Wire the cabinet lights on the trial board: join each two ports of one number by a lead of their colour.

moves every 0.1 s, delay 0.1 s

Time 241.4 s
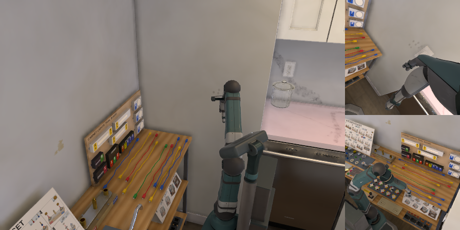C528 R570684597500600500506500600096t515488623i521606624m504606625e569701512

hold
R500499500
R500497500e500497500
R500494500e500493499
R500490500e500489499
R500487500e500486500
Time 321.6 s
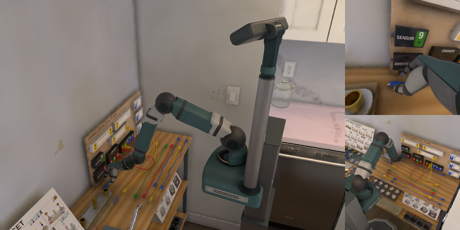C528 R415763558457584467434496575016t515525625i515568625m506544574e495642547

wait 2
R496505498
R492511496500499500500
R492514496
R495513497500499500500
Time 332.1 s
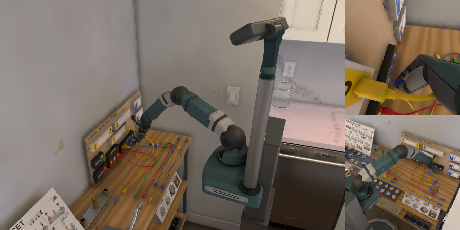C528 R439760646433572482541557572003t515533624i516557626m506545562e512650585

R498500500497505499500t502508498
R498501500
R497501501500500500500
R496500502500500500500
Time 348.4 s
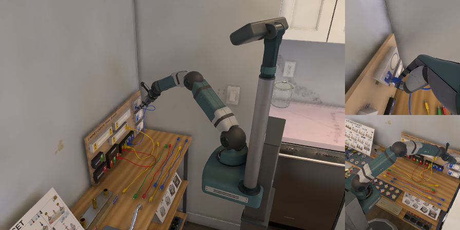C528 R452711679431572496532535588002t515534624i516557626m507545563e528631587

R495500501
R495500501500500500500
R494500500
R493499500500500500500t503510497i502489496
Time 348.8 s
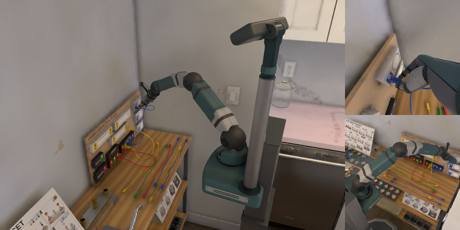C528 R450711679431572496532535588002t514534624i516557626m507545563e528632587

Rt503512497i502488496
R497500500500500500500t503510497i502489496
Rt502512497i502488496
Rt502514496i502486495
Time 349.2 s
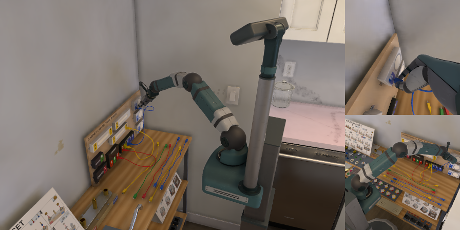C528 R449711679431572496532536588002t515534624i516557626m507545563e527633588

Rt502516495i503484494
Rt502517494i503482493
Rt503518493i504481492
Rt503518494
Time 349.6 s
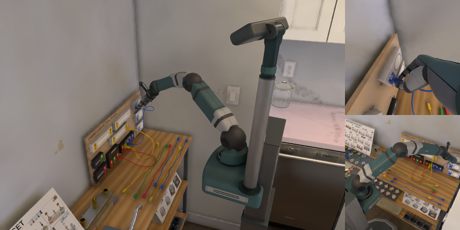C528 R449711679431572496532536588001t515535624i516557626m507545563e527633588

Rt503517494
hold
hold
R497501498
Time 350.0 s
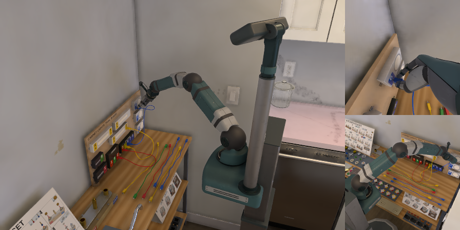C528 R449711680431572496532536588000t514536624i522557626m507545563e527633588

R495502499t506524490i500473487
R493502499t506527488i500471485
R491501498499500500500t507527488
R491501499t504525489i504477488
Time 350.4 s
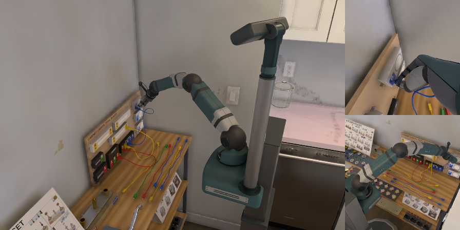C528 R448711680431572496532536588000t514539623i517551624m507545563e527634588

R489501499t504525488
hold
hold
R497504496
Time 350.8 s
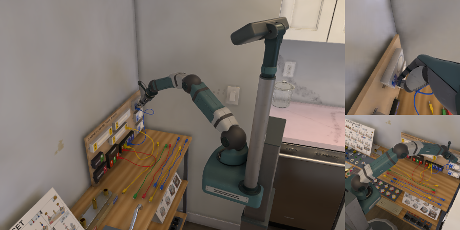C528 R447711681431572495532537587000t513540623i517551624m507545563e526636589

R500505496
R501505497
hold
hold
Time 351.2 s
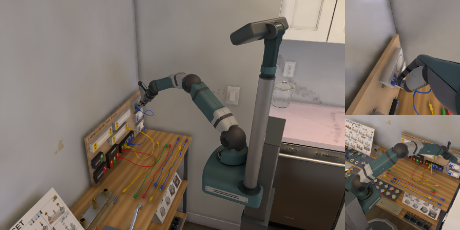C528 R448711680431572496532536588000t514541623i517552624m507545563e526635588

hold
R498502497t504520491i504480489m500500501
R499502498t503508497i501492496m500501503
R499501499t502494501i499507500m499499508
R499498499501500500500t501488502i498513502m499498509
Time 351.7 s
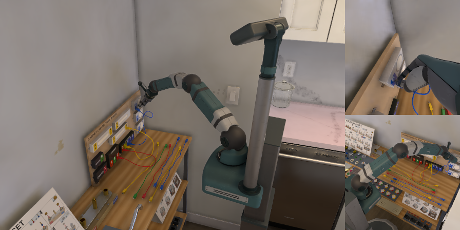C528 R448712680431572495532536588000t514540622i517553624m507545566e526635589

R501499498502501502500t501488502i498514502m500499507
R504501496504502504500i499508501m500499504
R505502496505502506500m500500502
R505503495505503507500t500499500
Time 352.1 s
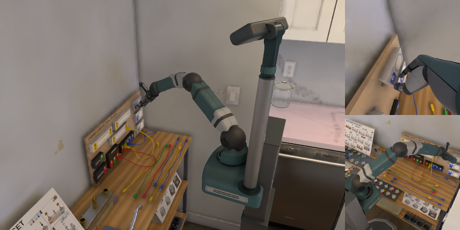C528 R448711679428569499532534589010t515529624i515565625m506543574e527633587

R504504495505503507500
R503505496505503507500
R501506498505503508500
R500507499505502507500
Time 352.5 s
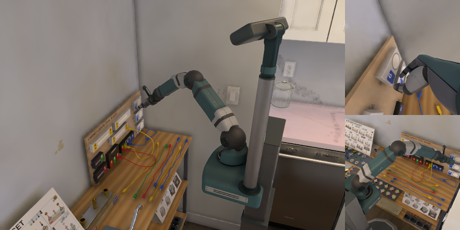C528 R450713678420559509532530590011t515529624i515565625m506544574e528629586

R499507499504502506500
R498506499503502506500
R499503500502501504500
R500501500
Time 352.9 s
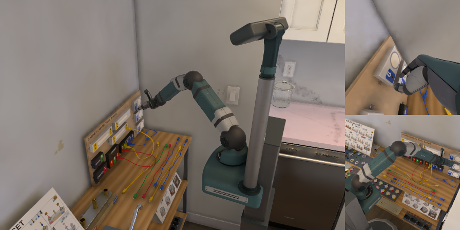C528 R449715678416553513532528591011t515529624i515565625m506544574e528630586

hold
hold
R509498497501500500500
R519498494501501499500
R528500491501501498500
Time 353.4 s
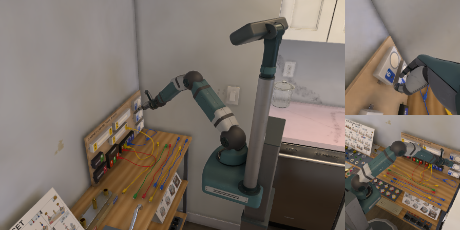C528 R450715677416552514532527591011t515529624i515565625m506544574e528629586

R532504489502500496500
R532510488503499495500
R529515487504499495500
R527519486504498495500
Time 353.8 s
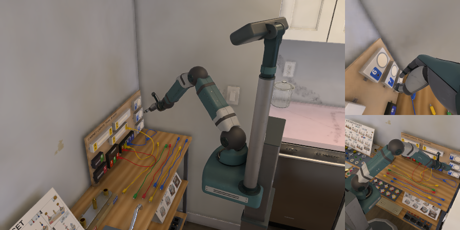C528 R465718672419556516533522592011t515529624i515565625m506544574e534622583

R525521486504498495500
R523523485503497494500
R521525485503497494500
R519527486504496494500
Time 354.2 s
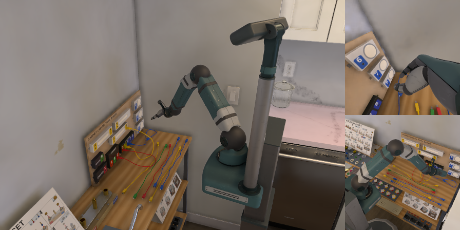C528 R475727665423562516531514594011t515529624i515565625m506544574e536623585

R517529487504496494500
R516531487504496494500
R514531488504496494500
R512532488503496494500
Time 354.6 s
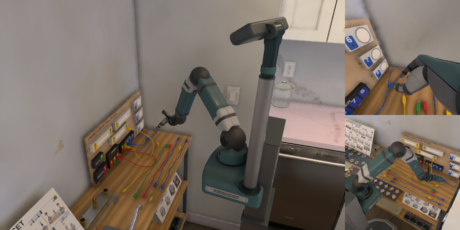C528 R483740659428568516527506596011t515529624i515565625m506544574e535628589

R511533488503496494500
R509534489503496495500
R506534490503496495500
R500533491503495496500
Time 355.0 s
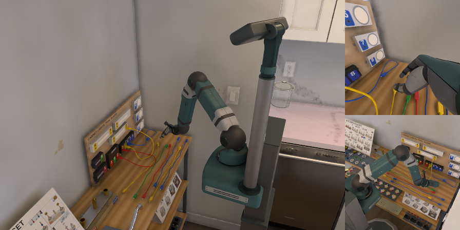C528 R487755654433573515521499598011t515529624i515565625m506544574e533637594

R494530492502495497500
R490521495501496498500
R489512498
R494505499500499500500
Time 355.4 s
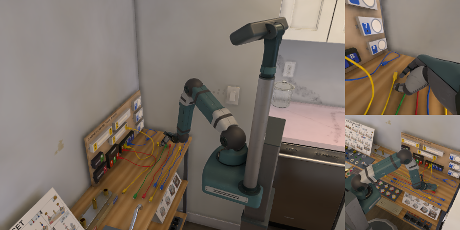C528 R485765652436575513515496599011t515529624i515565625m506544574e529644596

hold
R500500500
hold
hold
R495491502500499500500t500497500i500503500
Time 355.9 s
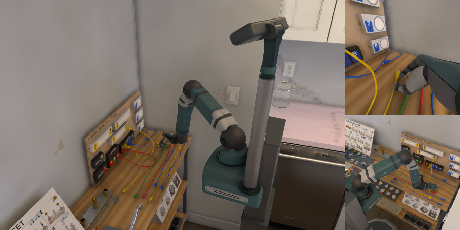C528 R483767652435575512514496599011t515529624i515565625m506544574e528646596

R490483504500498499500
R487480510502496495500
R485481517504492491500
R485483522505489486500
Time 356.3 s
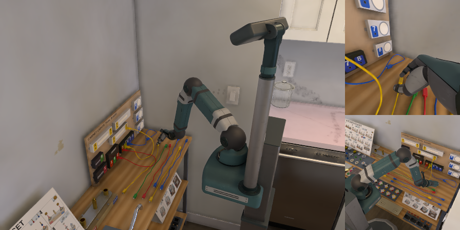C528 R479760655439578511509494599015t515526624i515568625m506544574e529642594

R487487522506486482500
R488490521507484480500
R489493521507483480500
R490495521507483481500
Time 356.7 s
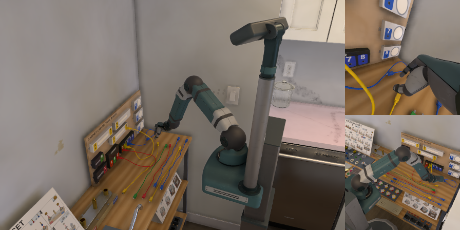C528 R475756664460591507485486598015t515526624i515568625m506544574e529639593

R491496521507483481500
R491497520507482482500
R491500520506482482500
R490503521506482482500
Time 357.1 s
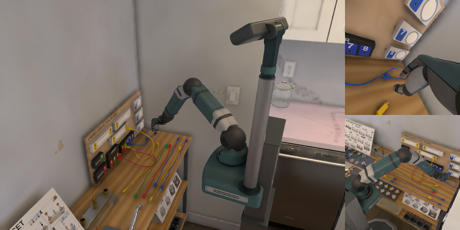C528 R472755673485599509456486588015t515526624i515568625m506544574e528642594

R490506521506482483500
R491509517505484486500
R492513512504486489500
R494515505503491493500
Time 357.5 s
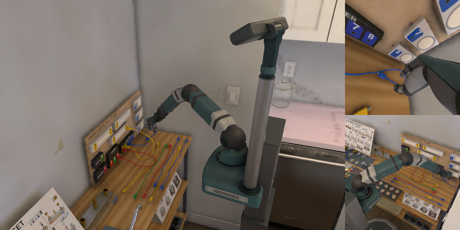C528 R469758682506599514432494573015t515526624i515568625m506544574e526652597

R496515500501495497500
R498509499501498499500
R499503500
hold
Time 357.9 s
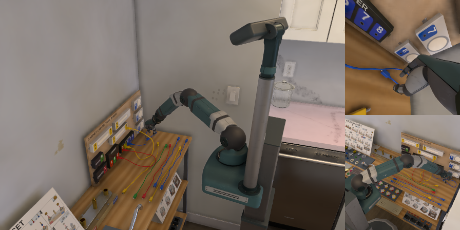C528 R467763682510598517427496568015t515526624i515568625m506544574e524658598

hold
hold
R496505497t500504499i500497499
R493510494500499500500t501511498i501490498m500500498
R493512495t500504499i500497499m500500499
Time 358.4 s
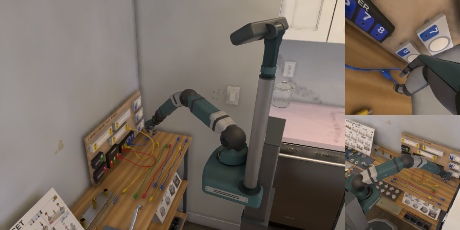C528 R466765681510598517426496568009t516530624i516564624m506544574e523660598

R494511496500499500500t501510497i501491497m500500498
R497510497t499500500i500500501m500500501
R498508498t500506499i500494499m500500498
R496504496500499500500t499494502i499506502m500500502
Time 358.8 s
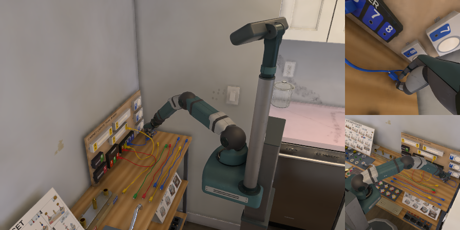C528 R464769680510598517426496567001t516535622i516559624m506543573e522663598

R494502491500498500500t500493502
R493501489500498500500m500500502
R494503490t500494501
R496503494500499500500t501495501
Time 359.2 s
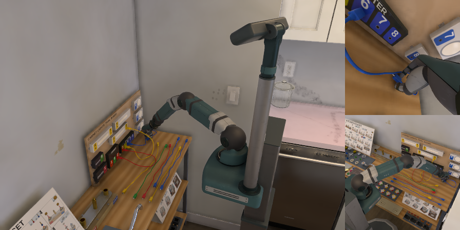C528 R461770677509598517424496565008t513530624i516564625m506544574e521663597

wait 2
Rt504496501
hold
Rt505496501
R500503499499501500500t504499501i500499500
R500501500497504502500t503507499i501494498m500500499
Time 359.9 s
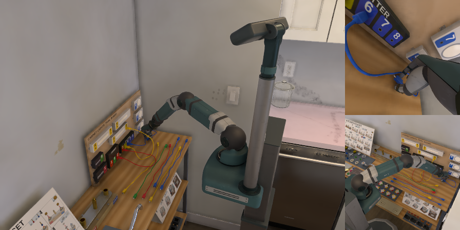C528 R461769676509598517424496565010t513528624i516564625m506544574e521662597

R501500500495509505500t503517495i502484495m500500497
R501500501493514508500t504526490i504476490
R501499502491517510500t503522491m500500497
R502499502489521512500t502520492i503481492m500500497
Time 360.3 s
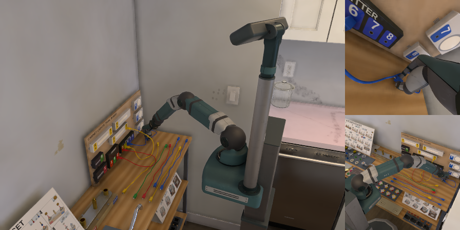C528 R461769676500600506438496578000t515536622i518558623m506544571e521662597

R503500502489523514500i502482493m500500497
R504501502490524516500t502517493i501483493m500500497
R504501501491524517500t502514495i500486494m500500497
R504502500492524518500t503510497i500490496m500500497
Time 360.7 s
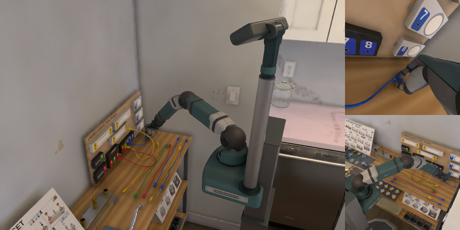C528 R461769676477597495470498595000t513536622i516558624m506544567e523661598

R504502500494523519500t503507498i501493498m500500497
R504502499496520520500t503504499i501496499m500500497
R504502499498518520500t501503499i500498499m500501498
R503504499500514517500t500502500
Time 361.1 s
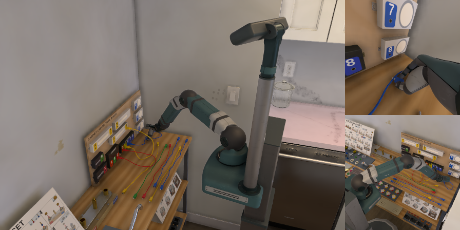C528 R462769676452588500498499600002t515535623i516559624m507544564e524660598

R502505499500509513500t500503499i500497499
R501504500500505507500t500507498i501493498
R501503500t500509498i501491498
Rt500510497i502490497
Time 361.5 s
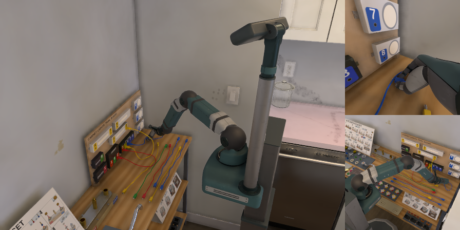C528 R462770676439579506510500599002t515535623i516559624m507545563e524661599

Rt500509497m500500499
Rt499510497
Rt500514495i502486495
R501502500
R509500500500501500500t499515495
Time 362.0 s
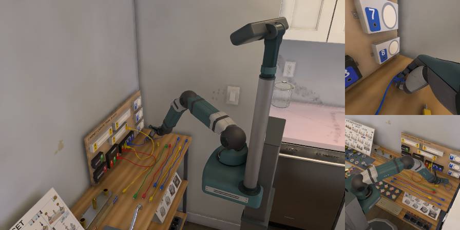C528 R462770676439579506510500599001t515535623i517558624m507545563e524661599

R518496499500502500500
R525485499499503499500i502486494
R526472499496505499500
R519458499492506500500
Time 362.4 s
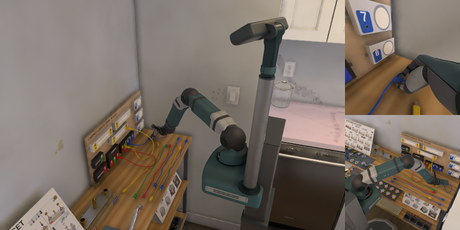C528 R470766676439579508514501599000t512536623i516558624m507545562e528652598

R509447500488507500500
R500441501486507499500
R494441500485507499500
R489441499484507498500
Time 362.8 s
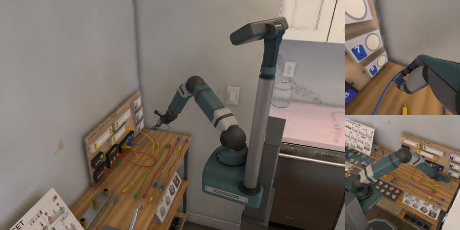C528 R473743675439579501525518595001t512536623i516558624m507545562e533634592

R485442498484506498500t505515495
R479444499486505497500
R474450502488504498500
R469465506491503498500
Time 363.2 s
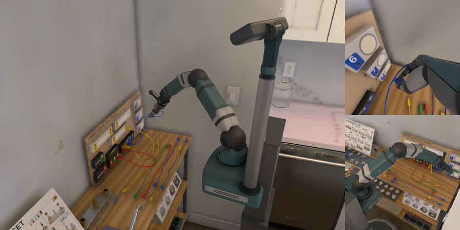C528 R466719675440580489534537586001t513535623i516558624m507545562e532628587

R467480509494501498500
R472493508497499499500
R480499505
R490500502
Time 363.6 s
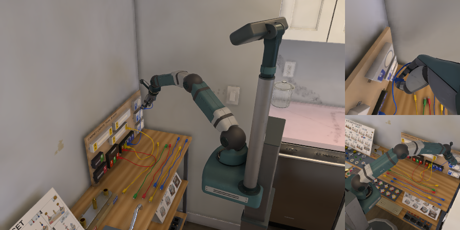C528 R454712678442580483535543583001t514535623i516558624m507545562e526638591

R497500500
hold
hold
hold
R498500501498503501500
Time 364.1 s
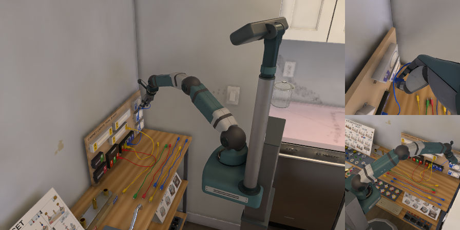C528 R453712678441579483535543583001t514535623i516558624m507545562e526639591

R497501501496506501500
R496501501495508501500
R496501501496508501500
R498500501498504501500
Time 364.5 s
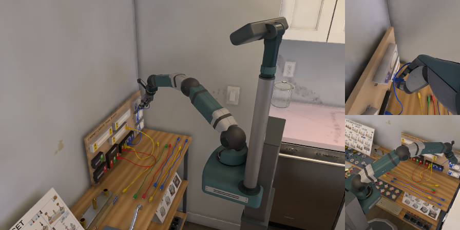C528 R451712679439577484541549577001t514535623i516558624m507545562e525643592

R499500500
hold
hold
hold
R506500499500501500500
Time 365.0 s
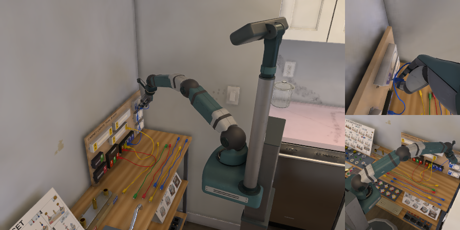C528 R451712679438577485543550576001t514535623i516558624m507545562e524643592

R511499497501499500500
R511498497504492498500
R508499498507484495500
R506500499510478493500
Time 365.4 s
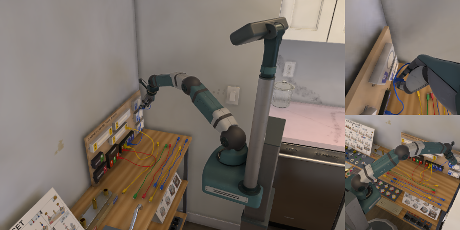C528 R455712678441579483538545581001t514535623i516558624m507545562e527638591

R505499499511475492500
R505498499512474492500
R505499499513474492500
R504500499513475491500
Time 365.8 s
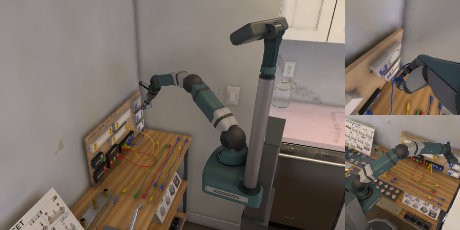C528 R458712677459588479509527596001t514535623i516558624m507545562e528635590

R504499498513475491500
R504499497514474490500
R503499497514474490500
R503499498514476490500
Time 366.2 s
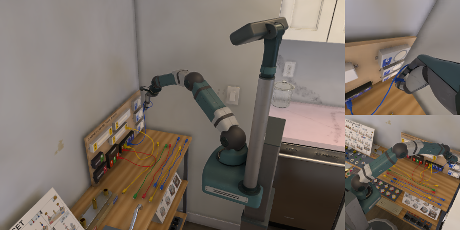C528 R460712677477596484478511597001t514535623i516558624m507545562e529632588

R504500497513477490500
R505500497512479490500
R505500497511482491500
R504500498509486493500
